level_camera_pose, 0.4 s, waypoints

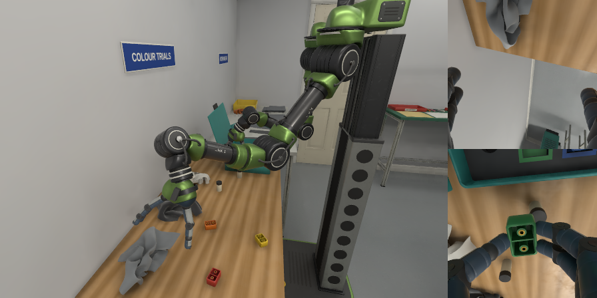R 60 515 1132, -3 99 -13, 98 0 -20, 25, tips 0 -21 144, 12 21 147, -12 21 146. L -161 435 485, -40 88 -26, 91 33 -26, 126, tips 0 75 145, 12 -74 147, -12 -74 147. Base. Camera 1494, 0 38 92, 100 0 0
R515629533497599487598500480025t500500500i500500500m500500500 L460609371460588474591533474126t500500500i500500500m500500500 B500500500

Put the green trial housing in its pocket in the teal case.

R525632554497599488598500479010t500511496i500490497m500491497
